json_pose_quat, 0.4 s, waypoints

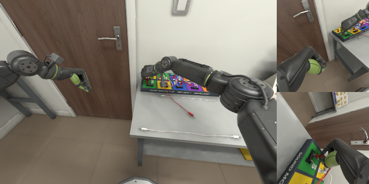R 684 8 60, 55 -3 -83, 5 100 0, 0, tips 15 38 123, 16 57 125, 6 45 63, -10 43 56, -22 42 51. L 461 286 143, -3 -39 -92, -100 9 0, 0, tips 14 -38 125, 18 -50 125, 7 -44 72, -10 -41 64, -21 -40 58. Base. Head 6 42. Camera 105 11 465, 74 7 -67, 10 -100 0
{"right": {"position": [0.684, 0.008, 0.060], "rotation": [0.287, 0.025, 0.957, -0.008], "gripper": 0.000, "thumb": [0.015, 0.038, 0.123], "index": [0.016, 0.057, 0.125], "middle": [0.006, 0.045, 0.063], "ring": [-0.010, 0.043, 0.056], "little": [-0.022, 0.042, 0.051]}, "left": {"position": [0.461, 0.286, 0.143], "rotation": [0.147, 0.661, -0.723, 0.134], "gripper": 0.000, "thumb": [0.014, -0.038, 0.125], "index": [0.018, -0.050, 0.125], "middle": [0.007, -0.044, 0.072], "ring": [-0.010, -0.041, 0.064], "little": [-0.021, -0.040, 0.058]}, "base": [0.000, 0.000, 0.000], "head": [0.100, 0.733]}

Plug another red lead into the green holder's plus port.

{"right": {"position": [0.684, 0.005, 0.055], "rotation": [0.284, 0.142, 0.947, -0.042], "thumb": [0.019, 0.061, 0.113], "index": [0.021, 0.032, 0.113]}, "left": {"position": [0.461, 0.287, 0.143], "thumb": [0.015, -0.042, 0.124], "index": [0.018, -0.052, 0.125]}}
